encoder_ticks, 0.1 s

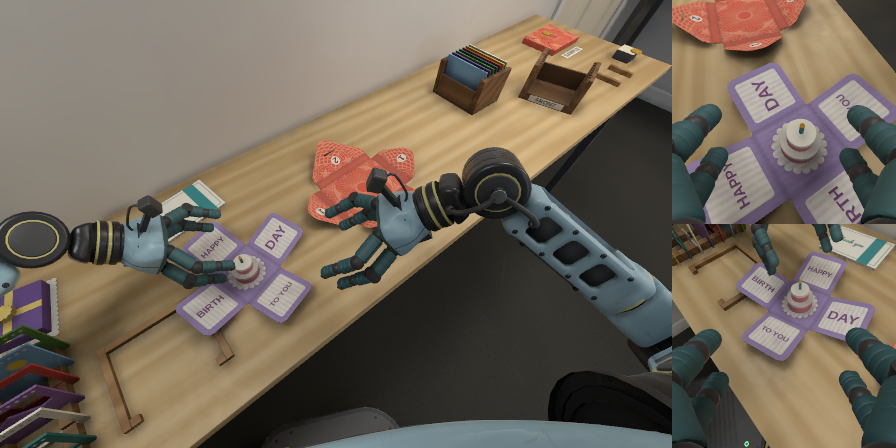R joints 9 48 -17 136 -97 69 -116, 366 -68 141, 14 79 -60, 97 -23 -7, 89, tips 19 -53 131, 19 52 132, -19 52 132, -19 -53 131. L joints 29 66 -44 116 107 -48 34, 438 126 90, 18 -80 -58, -98 -20 -3, 89, tips 19 53 131, 19 -52 131, -19 -53 131, -19 53 131. Torso joints 654. Base. Head -11 54. Camera 123 -14 544, 57 -12 -81, -20 -98 0
2148,2598,1854,3594,941,2830,728,89,19,-53,131,19,52,132,-19,52,132,-19,-53,131,2374,2801,1552,3365,3267,1502,2434,89,19,53,131,19,-52,131,-19,-53,131,-19,53,131,654,0,0,2048,1917,2667

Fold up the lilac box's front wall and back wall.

2139,2578,1779,3623,891,2840,780,89,19,-53,131,19,53,132,-19,53,132,-19,-53,132,2471,2743,1569,3226,3313,1386,2328,90,19,53,130,19,-53,131,-19,-53,131,-19,53,131,654,0,0,2048,1917,2667
